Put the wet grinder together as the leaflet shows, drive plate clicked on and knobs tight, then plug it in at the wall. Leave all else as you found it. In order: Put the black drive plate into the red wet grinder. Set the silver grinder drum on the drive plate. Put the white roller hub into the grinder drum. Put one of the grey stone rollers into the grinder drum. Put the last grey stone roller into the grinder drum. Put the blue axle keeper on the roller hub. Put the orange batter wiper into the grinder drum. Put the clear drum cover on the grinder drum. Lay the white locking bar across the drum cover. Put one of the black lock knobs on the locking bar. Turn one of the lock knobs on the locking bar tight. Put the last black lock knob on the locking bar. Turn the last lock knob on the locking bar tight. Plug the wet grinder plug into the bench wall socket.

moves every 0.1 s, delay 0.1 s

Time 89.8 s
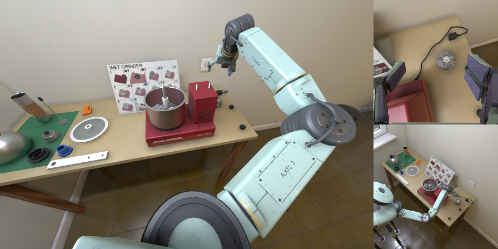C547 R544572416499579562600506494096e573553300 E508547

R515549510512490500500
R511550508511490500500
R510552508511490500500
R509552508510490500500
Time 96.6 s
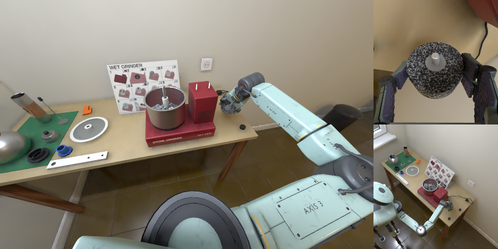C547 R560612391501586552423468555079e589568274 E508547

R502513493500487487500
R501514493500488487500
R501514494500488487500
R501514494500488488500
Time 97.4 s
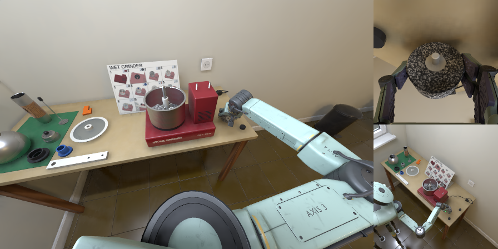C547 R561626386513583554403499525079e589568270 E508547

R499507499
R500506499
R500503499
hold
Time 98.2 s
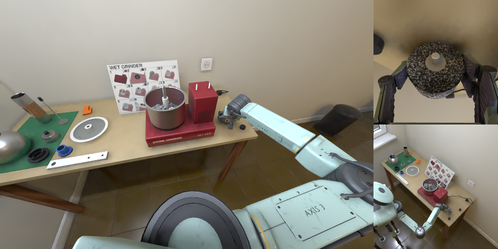C547 R561629386513583555403499525085e590569270 E508547

hold
hold
hold
R500500500496500500500e499498504
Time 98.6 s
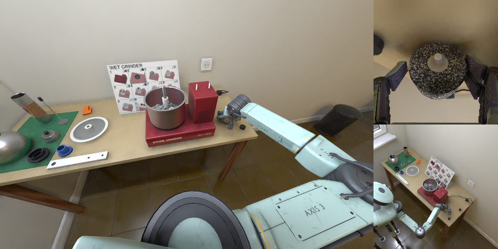C547 R561629386513583555403499525092e590569270 E508547

R500499499490500502500e496494513
R500498499486500503500
R500498499485499503500
R500498500485499503500
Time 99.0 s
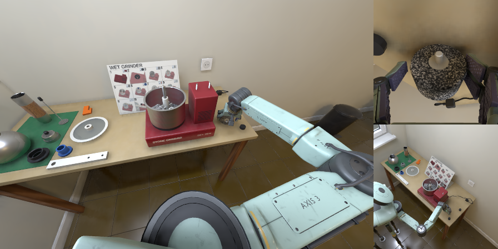C547 R561628386510592539403500524092e587566278 E508547

R499499500485500504500
R499500499484500504500
R500500499485500503500
R500499499485500503500
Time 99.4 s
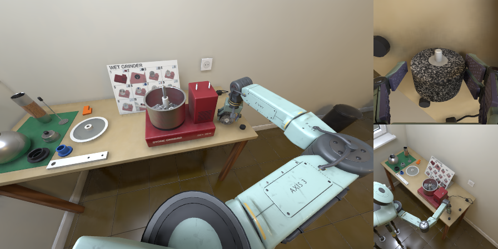C547 R561628386504599517403500523092e583564288 E508547

R500499499485500503500
R500500500489500502500
R500500500
hold
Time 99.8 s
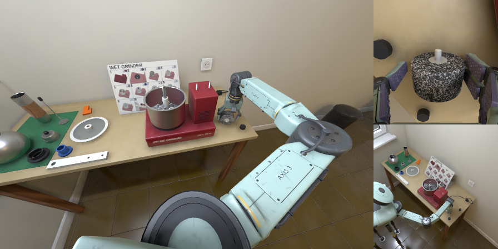C547 R561628385500600501403500523092e578564296 E508547

hold
R500500500499500500476
hold
hold
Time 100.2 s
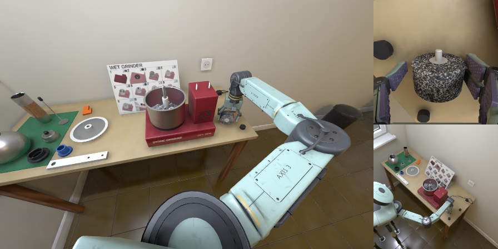C547 R561628385500600500403500523092e578563296 E508547

hold
hold
hold
hold
hold
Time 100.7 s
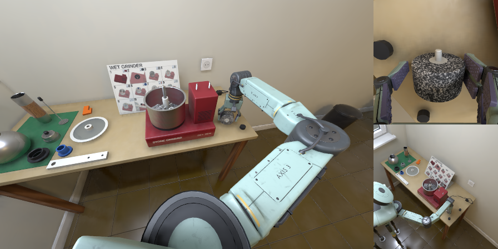C547 R561627385500600501403500523081e578563296 E508547

hold
hold
hold
hold
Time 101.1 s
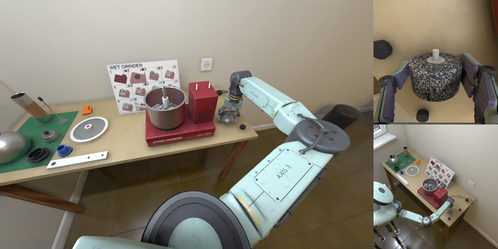C547 R561627385500600501403500523079e578564296 E508547

hold
hold
R501490500
R501477500500501499500
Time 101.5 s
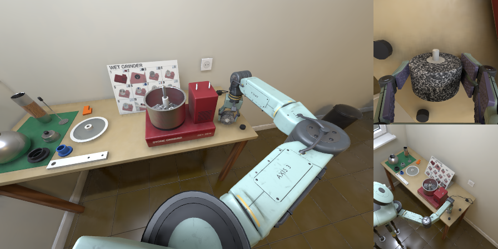C547 R561627385500600500403500523079e578563296 E508547

R500461500501502500500
R499451500501503501500
R500445500501504502500
R499445501501505501500
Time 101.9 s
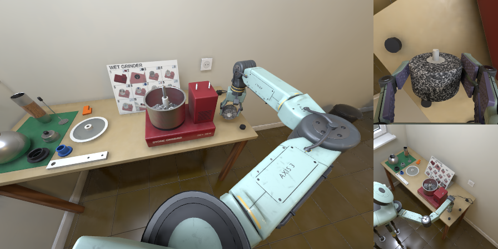C547 R561611385499600501404499527079e576554296 E508547

R500445500501505501500
R499446500501504501500
R497445500501505502500
R493447500501505502500
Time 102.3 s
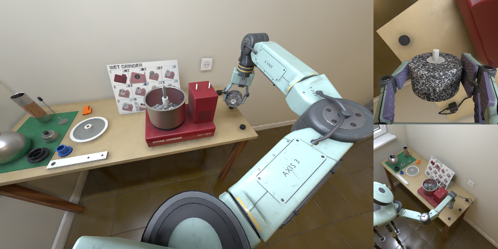C547 R561590385498600502405497533079e573546296 E508547

R486448500502505501500
R478451499502506501500
R469457498501506502500
R462465498501506502500
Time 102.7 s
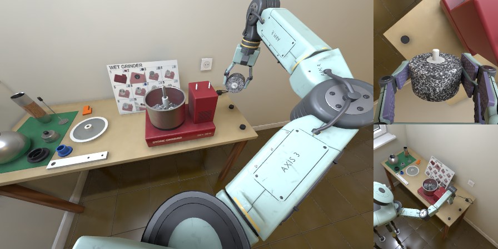C547 R555568385495600505409494540079e567537298 E508547

R456473498501506502500
R452479497501506502500
R451486497501505502500
R454492498501504502500e492500509
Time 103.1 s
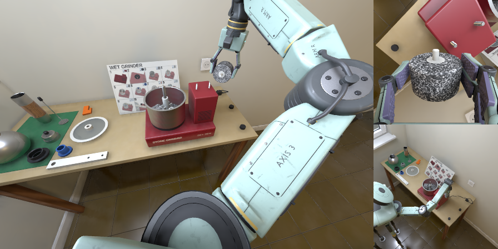C547 R534556384493600506414490549079e560529300 E508547

R455496498501504502500e493503511
R456498498501504501500e490499509
R452499497501504502500e488498510
R449500497501504502500e487505516
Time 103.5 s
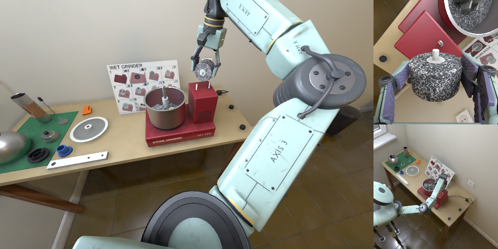C547 R514555383491599508417488555079e556530305 E508547

R447502497501505502500e485506518
R448504497501505502500e483502516
R454509497501505502500
R460516498501505502500e491513515
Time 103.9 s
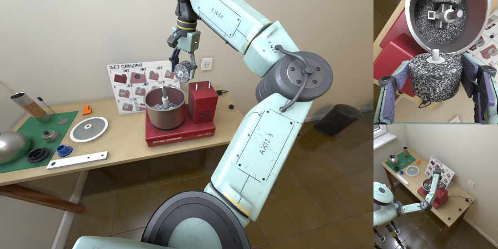C547 R491557382489599510422485560079e549532312 E508547

R476522499501504502500e500519512
R493523500501503501500
R501513499
R502503499
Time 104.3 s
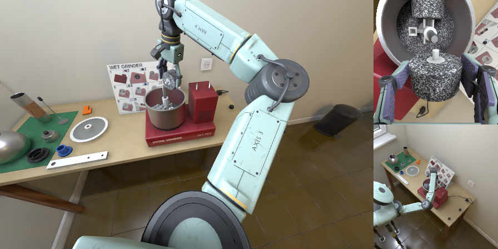C547 R482567382488599512426483565079e550538315 E508547

hold
hold
hold
hold
R500507500500501500500
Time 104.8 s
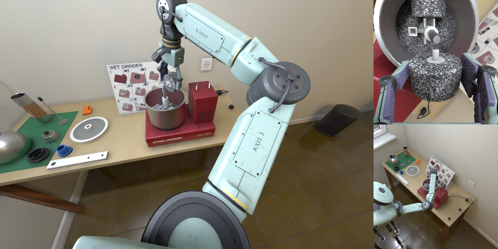C547 R482567382488599512426483565079e550538315 E508547

R500517500500503501500
R501525500
R501529500
R500530500
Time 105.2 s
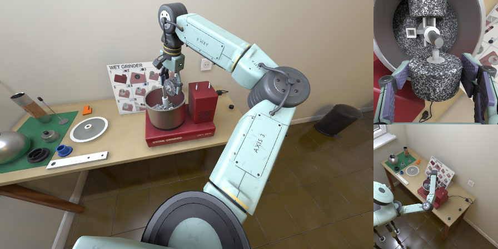C547 R482576382487598512427483567079e554543316 E508547

R500528499
R500523499
R500515499
R500506499
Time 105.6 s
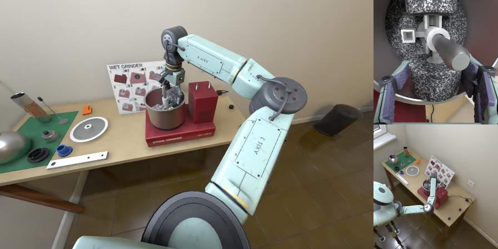C547 R482589382487598512427483567079e556548316 E508547

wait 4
R500497500
hold
hold
hold
R501499500
R501501499
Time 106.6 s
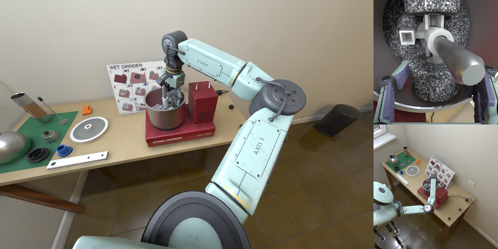C547 R482590382487598512427483567079e556548316 E508547

R500503499
R500503500
R500503500
R500504499
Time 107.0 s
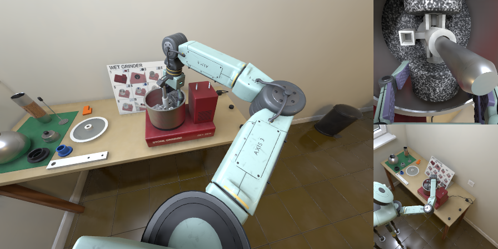C547 R483592382487598512427483567079e557549316 E508547

R500504499
R500503500
R501503500
R500503499
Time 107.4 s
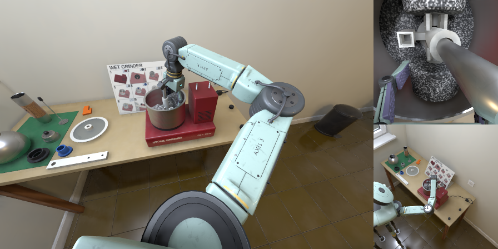C547 R482594382487598512427483567079e557550316 E508547

R500503499
R500503500
R501503500
R501503500
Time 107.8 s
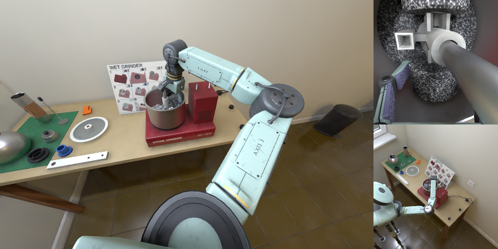C547 R482597382487598512427483567079e557552316 E508547

R500502499
hold
hold
hold
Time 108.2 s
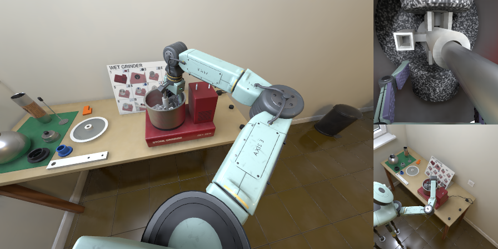C547 R483598382487598512428482567079e558552316 E508547

R500498500
hold
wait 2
R500500500500500500510
R500500500500500500506
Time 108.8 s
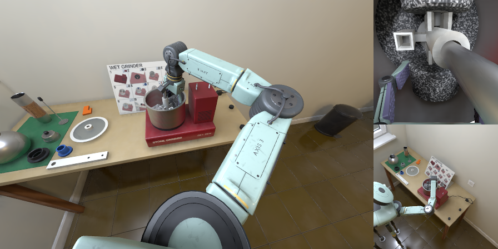C547 R483597382488599512427483567079e557552316 E508547

hold
hold
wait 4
R500501500
hold
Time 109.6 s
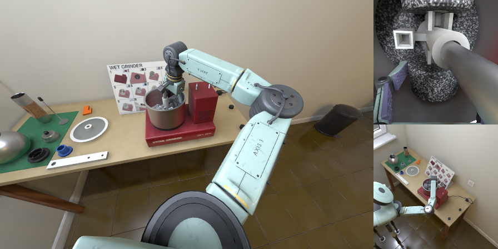C547 R483598382488598512427483567085e557552316 E508547

hold
hold
R500492499
R501483499
R501470499
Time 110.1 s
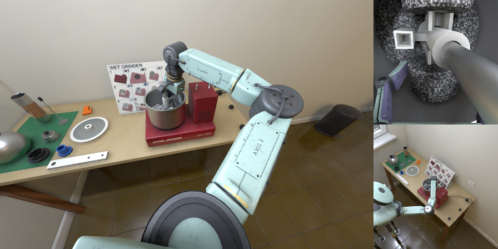C547 R483596382488599512427483567085e557550316 E508547

R500461500
R499455500
R498451500500500500477
R494452498500502501500
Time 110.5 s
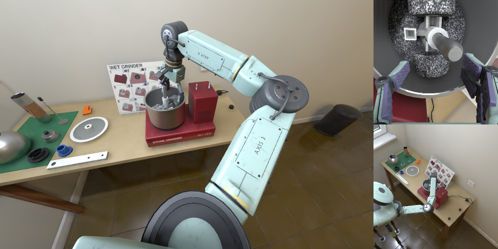C547 R483578382488598512427483567085e553542315 E508547

R488453496499504502500
R479454492499507504500
R471458489499509505500
R464463486499511506500e477489508
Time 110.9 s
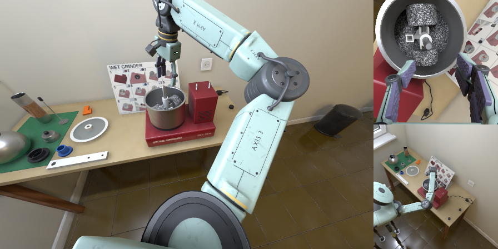C547 R476557379484598512434480572062e545532316 E508547

R460468485498511506500e477493509
R455475483498511506500e476492508
R452481482498512506500e475497510
R450487480498512507500e476499510
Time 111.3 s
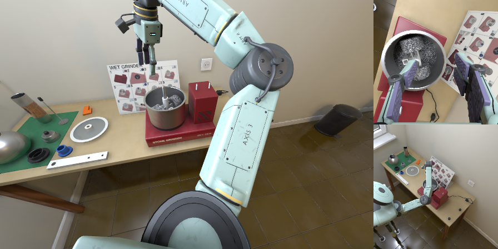C547 R458544372477597513449477583062e534530320 E508547

R450491481499511507500e475502511
R449493480499511507500e473503512
R449496480498511506500e470506513
R451497481498510506500e470506511
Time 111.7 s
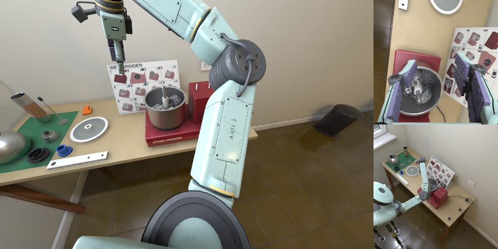C547 R438541365471595515464475590062e526530323 E508547

R452498482499510506500e472501506
R454499482499510506500e471502506
R453500481499510506500e468506507
R452504482499510506500e468505505
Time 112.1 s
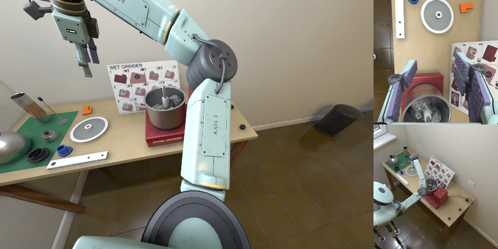C547 R417540357466592518481475595062e512531327 E508547

R451506482499510507500e466509506
R450509480498511507500e465509504
R452513481498512507500e466511503
R453518482499512507500e466516504
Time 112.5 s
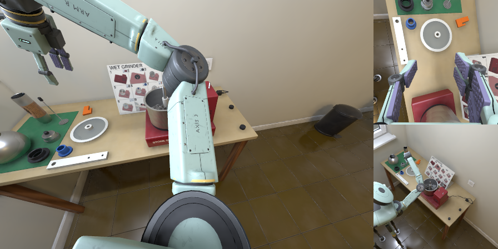C547 R393543348461589522502477597062e493535329 E508547

R455523482499512508500e470516503
R457529483498513508500
R461533485498513508500
R466539487498513508500
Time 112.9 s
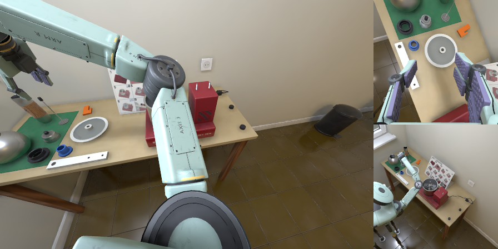C547 R374554340456585528523480595062e480541330 E508547

R470544489499512507500
R476547491499511507500
R481550492498511507500
R485551494498511507500
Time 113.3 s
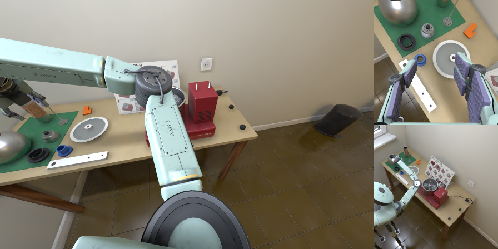C547 R361573335453581535542486590062e475549331 E508547

R487552495499511506500
R487553495499510506500e489527503
R487552495498510506500e488529502
R488553495498510506500e488530501
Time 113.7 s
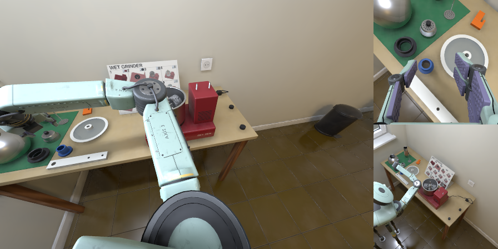C547 R355596333452578541557492582062e470560332 E508547

R489547495499509506500
R490542496499508505500
R492531497499506503500
R496517498499504502500
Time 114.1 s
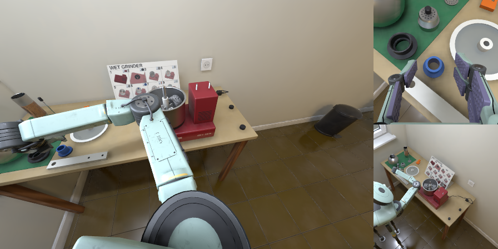C547 R350616331452575545567499574062e465571332 E508547

hold
R501500500
hold
R500501501
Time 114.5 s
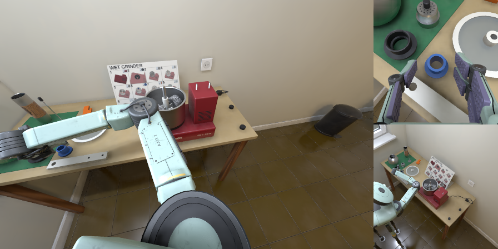C547 R350618331452575546569500572062e465572332 E508547

R497509504
R494518508
R493522508
R494521506
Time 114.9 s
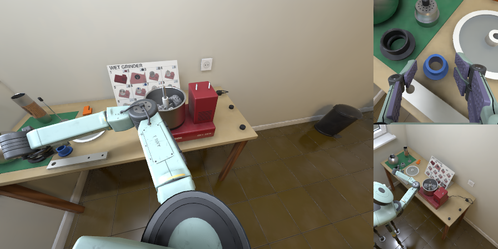C547 R348622333452575546569500572062e464574331 E508547

R496515504
R498511503
R499505501
hold
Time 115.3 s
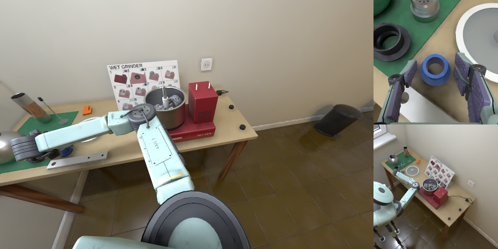C547 R346630335452575546569500572062e463578331 E508547

hold
R500500500500500500465
hold
hold
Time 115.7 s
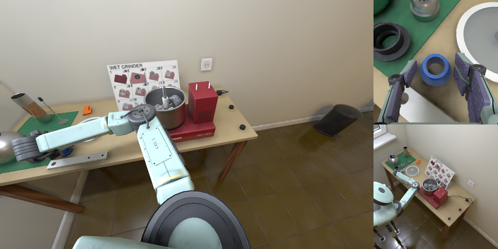C547 R346630335452575546569500572059e463578331 E508547

hold
hold
hold
hold
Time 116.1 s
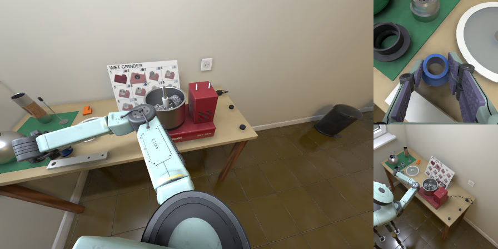C547 R346630335452575546569500572039e463578331 E508547

hold
hold
hold
hold
